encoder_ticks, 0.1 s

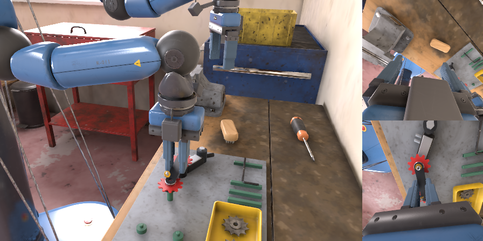R joints 6 6 94 0 -100 96, 469 -257 864, 0 0 -100, 98 -21 0, 18. L joints -19 31 83 0 -113 35, 575 47 1002, 0 0 -100, 29 -96 0, 94. Torso joints 764. Base. Camera 491 -740 1202, -3 90 -45, 100 4 2
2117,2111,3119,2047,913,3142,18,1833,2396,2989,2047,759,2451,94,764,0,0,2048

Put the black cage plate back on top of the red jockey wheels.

2118,2110,3114,2048,920,3142,0,1833,2397,2987,2047,760,2451,94,764,0,0,2048
